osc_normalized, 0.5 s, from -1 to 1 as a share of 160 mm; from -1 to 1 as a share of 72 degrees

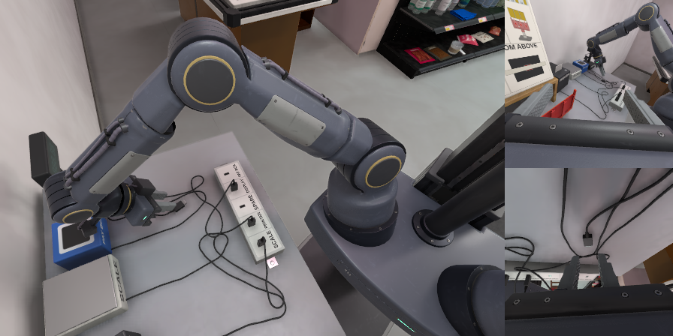R 362 -485 66, -59 2 -81, -5 -100 0, 28. L 431 100 283, 13 -98 -16, -97 -15 17, 110. Base. Camera 451 -147 649, -44 -37 -82, -70 71 5

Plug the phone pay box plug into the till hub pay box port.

[-0.010, 0.003, -0.062, 0.000, 0.000, 0.000, 0.49, 0.000, 0.000, 0.000, 0.000, 0.000, 0.000, -1.00, 0.000, 0.000, 0.000]
